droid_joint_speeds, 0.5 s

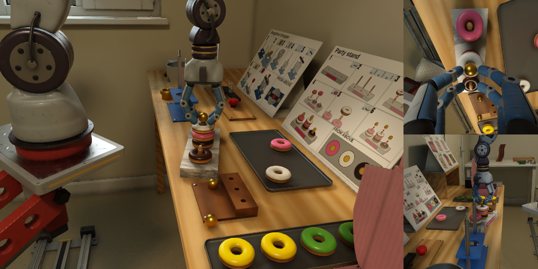R joints 36 13 138 0 28 19, 571 -210 118, 0 0 -100, 56 -83 0, 26, tips 19 -20 147, 18 21 147, -18 19 146, -18 -19 146. Torso joints 398. Base. Camera -20 -662 402, 72 56 -41, 62 -79 2

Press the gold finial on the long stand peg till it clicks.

[0.00, -0.03, -0.01, 0.00, 0.04, 0.00, 0.93, 0.001, 0.017, 0.000, 0.000, -0.015, 0.000, 0.000, -0.017, 0.002, 0.000, 0.018, 0.000, 0.000, 0.000, 0.000, 0.000]
